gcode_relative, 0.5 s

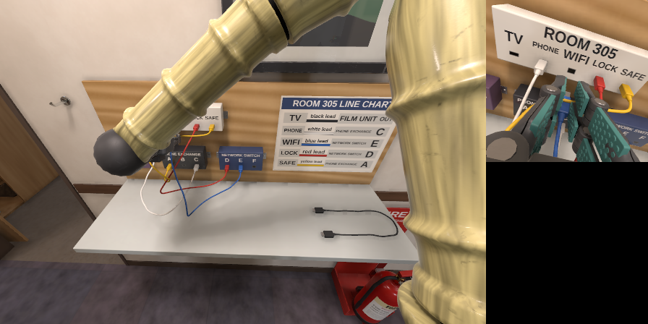R 669 133 301, 93 -15 -34, -16 -99 0, 14. Head -7 36. Camera 137 -11 572, 80 -10 -59, -13 -99 0

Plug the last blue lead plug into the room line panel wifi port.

G91 G1 X0.6 Y0.0 Z-0.5 A0.0 B0.0 C0.0 S0.0
